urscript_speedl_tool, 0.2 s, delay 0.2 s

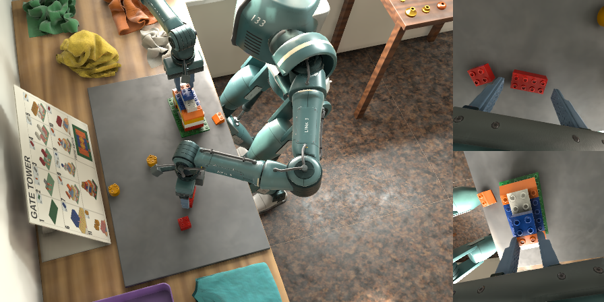R -72 1239 966, 0 100 0, -94 0 -35, 31. L -48 1315 638, 1 100 0, 17 0 99, 81. Base. Camera 1373, 4 86 51, 100 -5 0

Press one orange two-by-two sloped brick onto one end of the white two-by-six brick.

speedl(in_tool([0.000, 0.000, -0.025, -0.01, 0.00, 0.00]), a=5) # right
rq_move(159) # right
speedl(in_tool([0.000, 0.000, 0.000, 0.00, 0.00, 0.00]), a=5) # left
rq_move(66) # left
set_base([0.000, 0.000, 0.00])
